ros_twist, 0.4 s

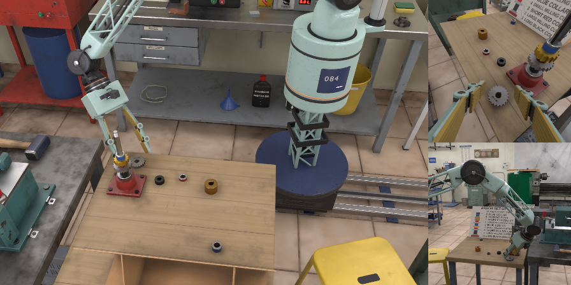R 420 -823 46, 54 36 -76, 55 -83 -1, 78. Base. Camera 1429 -724 994, -73 13 -68, 17 99 0

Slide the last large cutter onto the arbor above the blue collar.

twist: {linear: {x: 0.000, y: -0.001, z: -0.031}, angular: {x: 0.00, y: 0.00, z: 0.00}}
gripper: {position: 0.078}
cmd_vel: {linear: {x: 0.000, y: 0.000}, angular: {z: 0.000}}
